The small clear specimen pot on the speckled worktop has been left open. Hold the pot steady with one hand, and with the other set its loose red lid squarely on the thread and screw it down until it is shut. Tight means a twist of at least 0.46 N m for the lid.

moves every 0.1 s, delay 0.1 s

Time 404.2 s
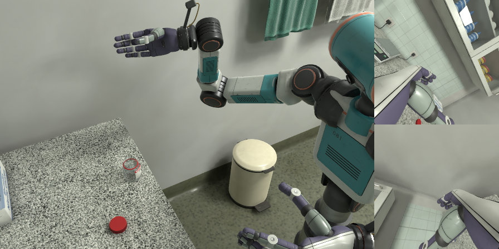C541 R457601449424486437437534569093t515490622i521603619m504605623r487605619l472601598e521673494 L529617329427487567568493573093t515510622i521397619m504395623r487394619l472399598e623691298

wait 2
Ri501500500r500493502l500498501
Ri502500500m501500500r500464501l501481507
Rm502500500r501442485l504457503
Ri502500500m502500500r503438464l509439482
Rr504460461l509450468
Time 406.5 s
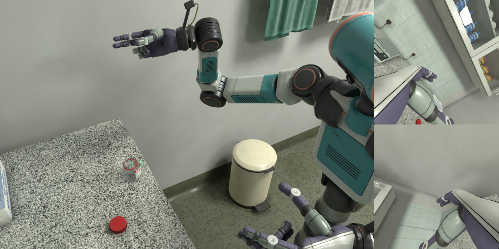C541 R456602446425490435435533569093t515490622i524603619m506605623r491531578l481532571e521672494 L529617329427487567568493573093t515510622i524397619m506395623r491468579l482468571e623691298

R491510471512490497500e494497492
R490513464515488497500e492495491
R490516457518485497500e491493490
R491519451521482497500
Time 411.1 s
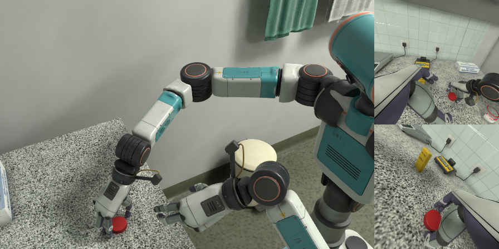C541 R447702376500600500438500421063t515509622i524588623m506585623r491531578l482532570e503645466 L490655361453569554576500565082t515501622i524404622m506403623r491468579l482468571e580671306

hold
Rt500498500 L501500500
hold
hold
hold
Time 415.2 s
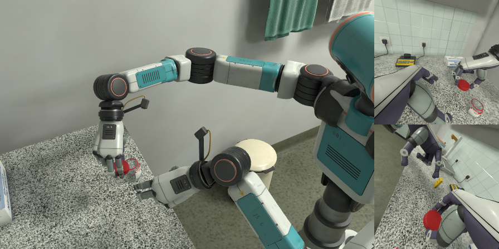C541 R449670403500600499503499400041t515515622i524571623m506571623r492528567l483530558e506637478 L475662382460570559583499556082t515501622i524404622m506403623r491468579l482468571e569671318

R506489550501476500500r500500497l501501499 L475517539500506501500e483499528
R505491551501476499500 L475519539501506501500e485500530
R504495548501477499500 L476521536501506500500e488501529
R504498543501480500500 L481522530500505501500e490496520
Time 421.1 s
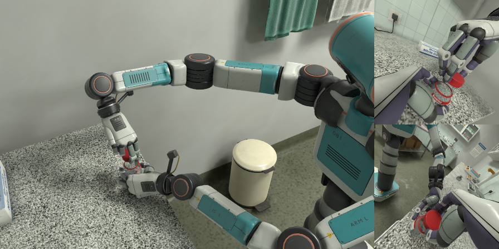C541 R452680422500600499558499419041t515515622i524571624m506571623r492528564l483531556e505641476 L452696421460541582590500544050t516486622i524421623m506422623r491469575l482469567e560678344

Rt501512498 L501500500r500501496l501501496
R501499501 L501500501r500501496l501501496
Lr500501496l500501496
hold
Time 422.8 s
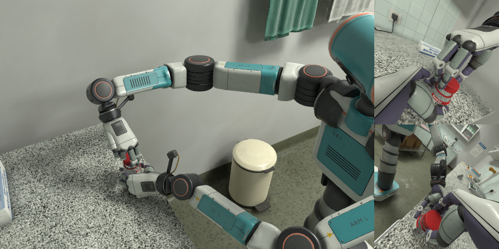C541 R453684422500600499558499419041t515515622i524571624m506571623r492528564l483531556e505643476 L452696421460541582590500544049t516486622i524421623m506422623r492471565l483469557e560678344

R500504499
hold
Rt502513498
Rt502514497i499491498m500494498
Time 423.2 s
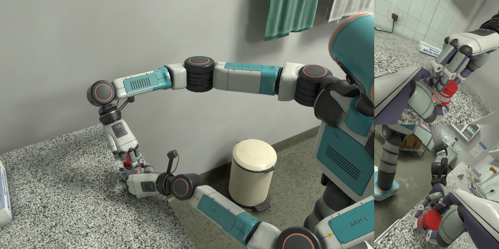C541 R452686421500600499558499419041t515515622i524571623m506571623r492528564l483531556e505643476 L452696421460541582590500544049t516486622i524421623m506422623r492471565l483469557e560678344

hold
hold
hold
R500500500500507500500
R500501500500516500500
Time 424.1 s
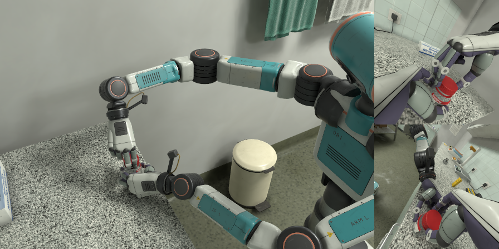C541 R452686422500600500509500400040t515515622i524571623m506571623r492528564l483531556e512643492 L453696421460541582590500544049t515486622i524421623m506422623r492471565l483469557e560678344

R498501499499541500500
R498501500499541500500
R499501501500541501500e513493519
R499502501500541501500
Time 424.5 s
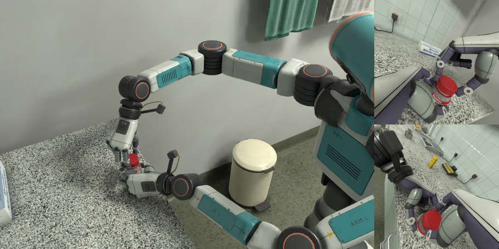C541 R451686422500600500456501410040t516515622i524571623m506571623r492528564l483531556e517642500 L452696421460541582590500544049t516486622i524421623m506422623r492471565l483469557e560678344

R500501501499541500500 L500500500
R500501501499542500500
R499502502500542501500
R499501502500541501500e491497488 L500500500
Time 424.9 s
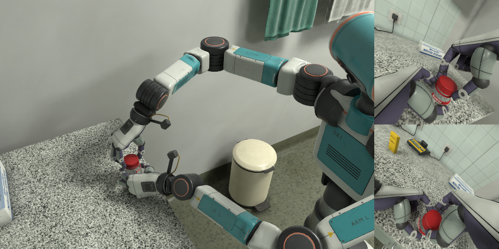C541 R451686422500600500413500451040t515515622i524571623m506571623r492528564l483531556e519640503 L452696421460541582590500544049t516486622i524421623m507422623r492471565l483469557e560677344

R499501502500542500500
R499501502501542500500 L500500501
R500501502501542500500 L500500501
R500501502501540500500
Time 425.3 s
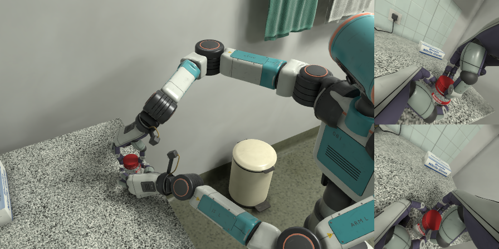C541 R451686423500600500401500511040t515515622i524571623m506571623r492528564l483531556e514640496 L452696421460541582590500544049t516486622i524421623m507422623r492471565l483469557e560678344

R500501502501531501500e488500476
R500501501501521501500 L500500500
R500501501500512500500
hold
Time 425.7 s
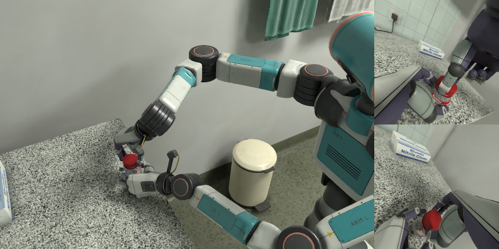C541 R451686423500600500414500550040t515515622i524571623m506571623r492528564l483531556e509640486 L452696421460541582590500544049t515486622i524421623m506422623r492471565l483469557e560677344

hold
Rt502510498i499493499m500495499 Lt501484497i500508499m499511497
Rt501504500i500498500m500498500r500500499 Lt502472492i500514498m499517495r500499499l501500502
R500500500501499500500t500499500i500501500m500501500r500500499l501500500 Lt503462487i499520497m499523493
Rr499500500l500500499 Lt503461487r500499498l501500501
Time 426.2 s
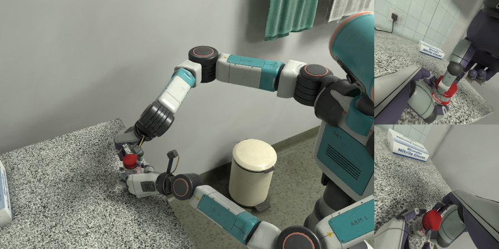C541 R451686423500600500414500550042t515514622i524572623m506571623r492528564l483531556e509640486 L452696421460541582590500544048t516485622i525422623m506422623r492471565l483469557e560678344

R500500500500499500500i500501500m500501500r499500500l499500500 Lt503461486i497521497m499524492
R500499500500498500500t500499500i500501500m500501500r500500499l500500501
R501495499500492500500t500497500i500503500m500504500r501500500l500500501 Lr500500498
R502492498500483500500t500493500i500509500m500509500r500500503l501500504
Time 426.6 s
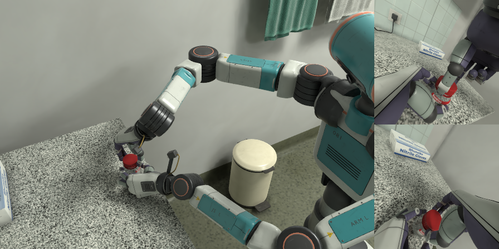C541 R451686423500600501411500545046t515513622i524574623m506573623r492528564l482531556e509640487 L452696421460541582590500544047t516485622i524422623m506422623r492471565l483469557e560678344

R502494499500470500500t500495500i499512500m500510500l500500508
R501498499500460500500t500499500i499508500r499501509l500500506e516497530
R500499500499455500500t500502500i500503500r500501506l500501508
R500499500499454500500t500503500r500501504l500501505
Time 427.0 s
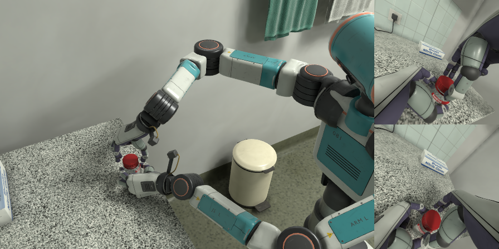C541 R452684423500600501400500501060t515509622i523584623m506583623r492529571l482531562e513639495 L452696421460541582590500544047t516484622i524422623m505422623r492471565l483469557e560678344

R501499500500454500500t500503500r500501503l500502504
R500499500500455500500r499501503l500501502
R500499499499457500500i500499500r499501503l500501502
R500500500499458500500l500500502e501500501
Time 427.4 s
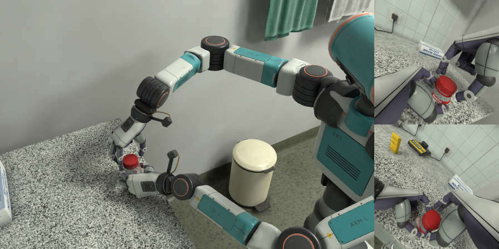C541 R452684422500600501427500432057t515512622i524584623m506583623r491530576l482532567e519640504 L452696421460541582590500544047t516485622i524422623m505422623r492471565l483469557e560678344

R500499500499458500500r500501502
R500499500500457500500
R500500500500456500500l500500501
R501500499500455500500l500500502
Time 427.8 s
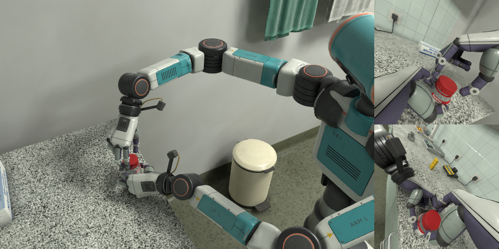C541 R452684422500600500483500402056t515512622i524583623m506583623r491531578l482532569e515642498 L452696421460541582590500544047t516484622i524422623m505422623r492471565l483469557e560678344

R501500499500454500500
R501501499500453500500e479500456
R501503500500460500500
R501503500500473500500
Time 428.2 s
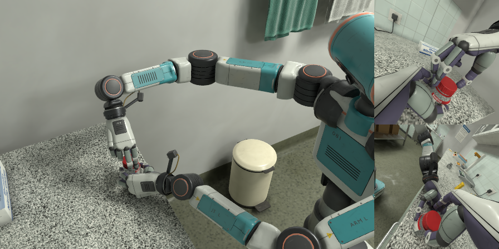C541 R452685422500600499547499412056t515512622i524583623m506583623r491531578l482532570e507642481 L452696421460541582590500544047t516485622i524422623m505422623r492471565l483469557e560678344

R502503502500485500500
R500502501
R499501498501499501500
L500501499
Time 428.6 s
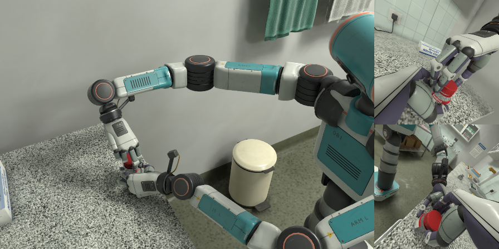C541 R453686423501600499558499419056t515512622i524583623m506583623r491531578l482532570e506643477 L452696421460541582590500544047t516485622i524422623m505422623r492471565l483469557e560678344

hold
Rt500503500m500496500
Rt500505500i500499500m500495500
Rm500495500
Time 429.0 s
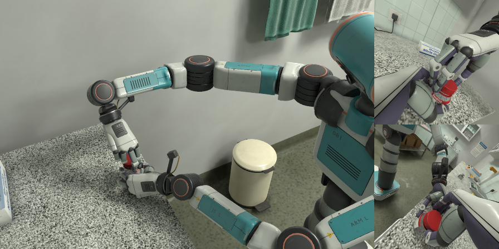C541 R452686422500600500558500419052t515514622i524583623m506580623r491531578l482532570e505643476 L452696421460541582590500544047t516485622i524422623m505422623r492471565l483469557e560678344

Rm500494500
Rt500497500i500499500m500494500 Lt501461486
Rm500494500
Rm500494500
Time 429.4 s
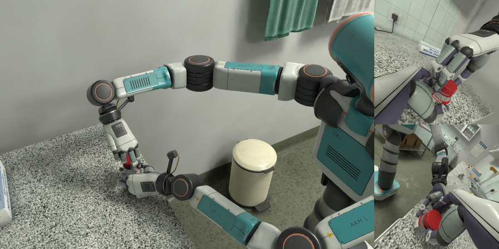C541 R452686422500600500558500419049t515515622i524582623m506575623r491531578l482532570e505643476 L452696421460540582590500544047t516485622i524422623m505422623r492471565l483469557e560678344

R501499502m500499500 L501501501
hold
hold
Rt501515498i499497500m500490497r500499498l501500499
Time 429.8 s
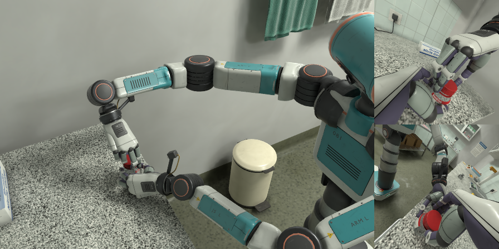C541 R452686422500600500558500418050t515513622i524581623m506574624r491531578l482532570e505643477 L452696421460541582590500544047t516485622i524422623m505422623r492471565l483469557e560678344

R500500501t502530492i499489499m499482494r500499496l501499496
Rt503539486i498483498m499477491l502499496
Rt503535487m499477491r500499496l502499496
R500499500500503500500t503537486i499486497m499471489r500499496l502500496
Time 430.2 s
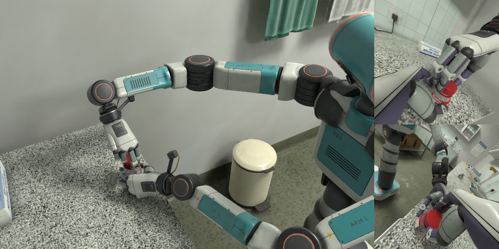C541 R452686422500600500558500418039t516520621i523574623m506574623r491530575l483531566e506643477 L452696421460541582590500544047t515485622i524422623m505422623r492471565l483469557e560678344

R500499499500510500500r500499496l501499496
R500500499500520500500t502533488i499489498m499473490r500499496l501499496
R500500500500530500500t502532489i499491499m499475491r500499496l500499496e513499533
R500500501500536500500t501529491i499494500m499477492r500499496
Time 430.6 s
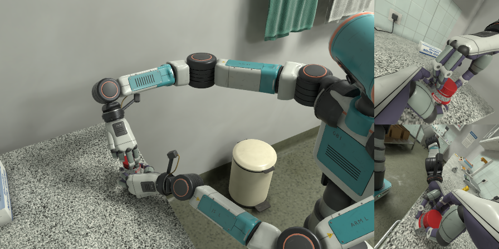C541 R452686422500600500539500408039t516519622i523573623m507573624r492529571l484530561e507643482 L452696421460541582590500544047t515485622i524422623m505422623r492471565l483469557e560678344

R500500501500539500500t501532489i499491499m499475491r500499496l500500498
R499500500499539500500t502536486i499488498m499472489r500499496l500501498
R499500500499539500500t502537485i499487497m499471488r500500496
R500500501500539500500
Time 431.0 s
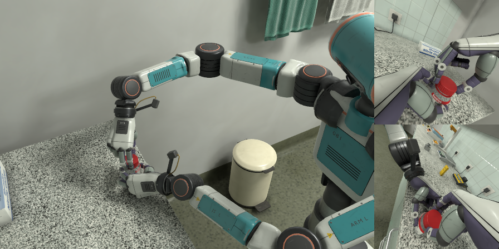C541 R452686422500600500475500403039t515519622i524573623m510573624r492528567l483531557e516642499 L452696421460541582590500544047t515485622i524422623m505422623r492471565l483469557e560678344

R500500501500539500500t503534487i498491498m496473489r500500497l500500499e511491516
R500500501500539500500t506538485i497490498m493471488r500500497
R501500502500539500500t507539485
R500500501500539500500t506538485r500501498
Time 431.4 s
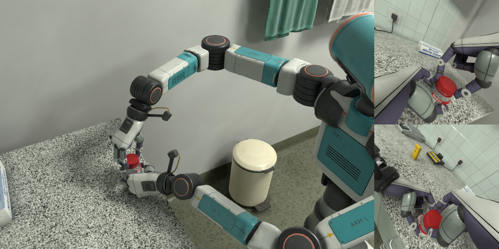C541 R452686423499600500426500433039t516519622i523573622m506573624r492528565l483531556e520639505 L453696422460541582590500543047t515485622i524422623m506422623r492471565l483469557e560678344

R499500500500539500500i499488498 L499501499
R499500499500537500500 L499501498
R499500500500534500500
R499500500500528500500
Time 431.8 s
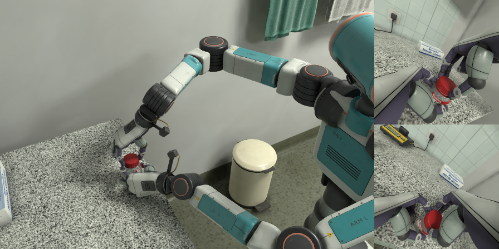C541 R452686422499600500402499480038t510519621i524572622m506574624r492529564l483531556e517640500 L453696422461540583590500543047t514484622i524422623m506422623r492471565l483469557e560678344

R500500502500523500500 L500502499500499500500
R500500503500517500500t514538485i498491499m499470487e495497492
R500500502500512499500 L500502498
R500500501500507499500t518538485
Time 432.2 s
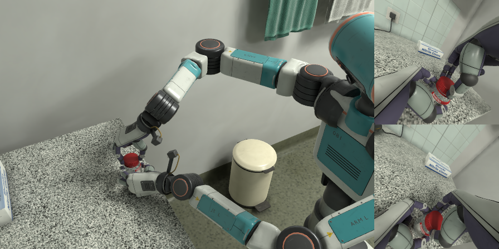C541 R452686422499600500400499505038t506519621i523571623m506574624r492529564l483531556e514639496 L453696422462540583591500542047t513484622i525422623m506421623r492471565l483469557e560677344

Lt505463487m500526491
Rt519539484 L499502497
hold
Lt506463487i497522496m498526491
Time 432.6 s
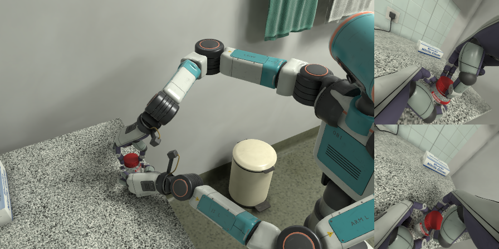C541 R452686422499600500400499506038t508519621i523571623m506574624r492529564l483531556e514639496 L453696422462540583591500542047t513484622i525422623m508421624r492471565l483469557e559677344

Rt519539484i498491498
R500500501500503499500
hold
hold
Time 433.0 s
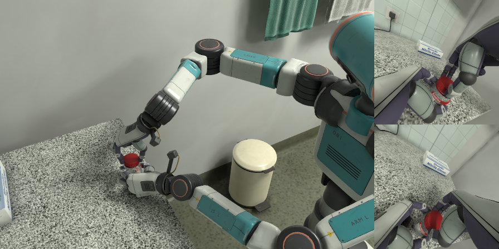C541 R452686423499600500400499506038t511519622i523571623m506573624r492529564l483531556e514639496 L453696422462540583591500541047t514484622i525422623m507421624r492471565l483469557e559677344

R500500501500500500500t510521495i499495499m499484495 Lt503480496i498511499m499514497r500500499l500499500
R500500501500498500500t499500500i500500501m500501500r500500501 Lt499500500i499500500m501500500r500501500l501500500
R500500501500496499500i500501500r500500501 Lt500501500i500499500m500499500r499500500l500500501
R500500500500495499500t501500500r500500499 Lr500499500l500501500
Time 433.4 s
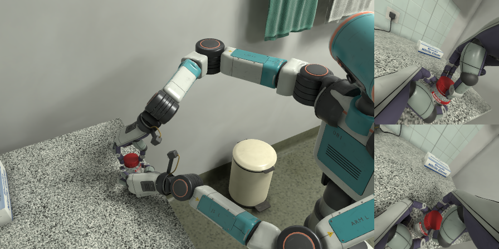C541 R452686423499600500400499501042t509517622i524573623m507575624r492529565l483531556e515639497 L453696421461540583591500542051t514486622i525421623m508419624r492471565l483469557e560677344

R500500499500494500500t501500500i500500499m499500500r500500499 Lt499500500i500499500m499499500r500499500
R501499499500494500500t501500500i500501500m500501500 Li500499500
R501499500500495500500t500496499i500505500m500505499r500500501 Lt499504500i500495500m500495500l500500501
R501498500500496500500t502494499i500510500m500508498r500500503l500500505 Lt500506499i499493500m500493499r500501505l500500503
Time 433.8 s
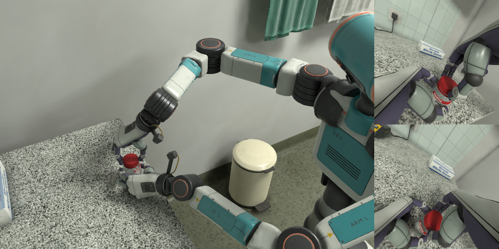C541 R452686422499600500400499492045t511516622i524575623m506577624r492529565l483531556e515639498 L452696421460541582590500544054t514488622i525419623m507418624r492470565l483470557e560678344

R500492500t503493500i500512500m500509499r499501509l500499507 L500499500t501509499i499491499m500491499r499500506l500499507
R501483503500499501500t504493501i500512500m500508500l499501508 Lt501509500i499491499m499491499r499500504e498497497
R503467509499500506500t503493501i500510500m500508500r499501506l500501505 L504498494t501505500i499494499m499495499r499498508l500499509
R505455516498500512500i500505499r500502506l500502507 L508496486r500499503l500499504e503495481
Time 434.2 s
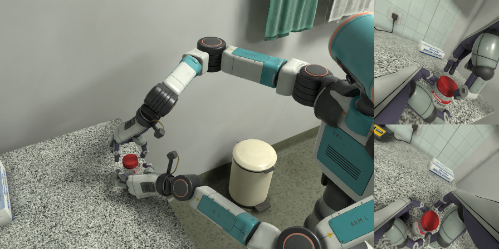C541 R452678424496600500401496490066t514507622i524590623m506587623r491530573l482531564e517638501 L453696420460541582590500544075t515497622i524408622m506407623r492470572l482469564e560677342

R509455526496500519500t501498500i500501500r500501503l500501506 L514490472499500499500r500499503
R511463535495500524500i500499500m500501500r500501503l500501505 L519484461496500498500r500499503l500499502
R511473537495500523500 L520476458492500496500
R510482535496500520500l500501502 L518467462488501494500l500499505e503453458
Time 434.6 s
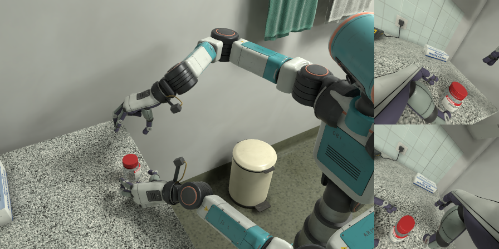C541 R455662438465593493407464492070t515505622i524590623m506591623r491531578l482532569e532637517 L460690405461547579590500544075t515497622i524407622m506407622r492469577l482468567e564670325

R507490526497500515500 L515459470485501493500e499440467
R505495517498499509500 L512456477485500493500l500499502e497439479
R503498508 L507464487489500495500l500500501e497454491
R501500502500500501500 L502476495493501497500
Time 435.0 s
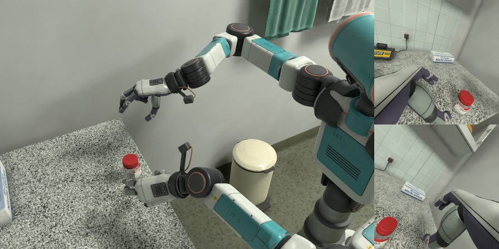C541 R456658446451587490414450493070t515505622i524590622m506591623r491531578l482532570e541638524 L465675395465563569590500544075t515497622i524407622m506407622r492468578l482468570e564652316

L500489499497501498500
hold
hold
hold
hold
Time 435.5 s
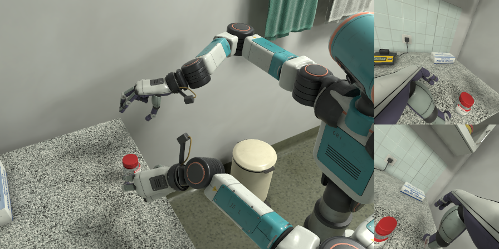C541 R456658446451586490414450493070t515505622i524590622m506591623r491531578l482532570e542637525 L465671394468567567590500544075t515497622i524407622m506407622r492468578l482468570e563644316

hold
hold
hold
hold
R501498501
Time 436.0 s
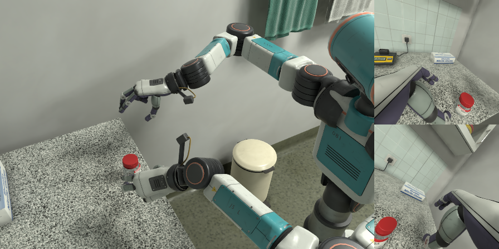C541 R456659446451586490414450493070t515505622i524590622m506591623r491531578l482532570e542637525 L465671394468567567590500543075t515497622i524407622m506407622r492468578l482468570e563644316

R500499500 L500499500
R499500499 L500500499
R500500499
hold
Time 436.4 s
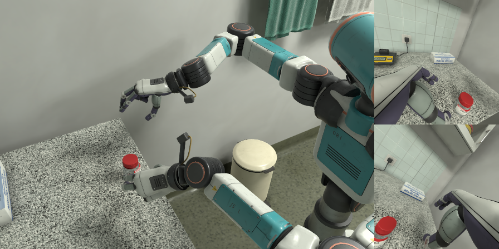C541 R456658446451586490414450493070t515505622i524590622m506591623r491531578l482532570e542637525 L465671394468567567590500544075t515497622i524407622m506407622r492468578l482468570e563644316

L500499500
hold
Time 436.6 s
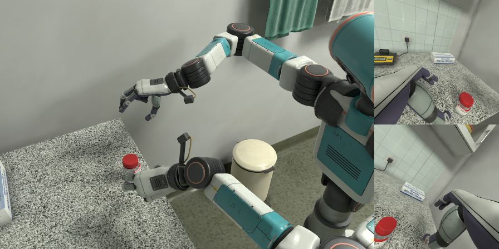C541 R456658446451586490414450493070t515505622i524590622m506591623r491531578l482532570e542637525 L465671394468567567590500544075t515497622i524407622m506407622r492468578l482468570e563644316

R501499501 L501499501
hold
hold
hold
hold
hold
hold
hold
hold
hold
hold
hold
R500500500 L500500500
R500500501 L500500501
hold
hold
hold
hold
hold
hold
hold
hold
hold
L500499499
hold
hold
hold
L501500500
hold
hold
hold
hold
R500500500 L500499500
R499500498 L499500499
L500499499
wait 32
R502499502 L502499502
hold
R500500499
hold
hold
R500499500
hold
R501499501
hold
hold
hold
hold
L500499500
hold
hold
hold
hold
hold
L500500500
hold
hold
hold
L500500500
hold
hold
hold
hold
hold
hold
hold
hold
hold
hold
hold
hold
hold
R501499500
hold
R500500499 L500500499
R499500498 L499500498
hold
hold
hold
hold
hold
hold
hold
hold
hold
hold
hold
hold
hold
hold
R502499501
L500500501
hold
R501499501 L501499500
hold
hold
hold
hold
hold
R500500499
hold
L500500499
done
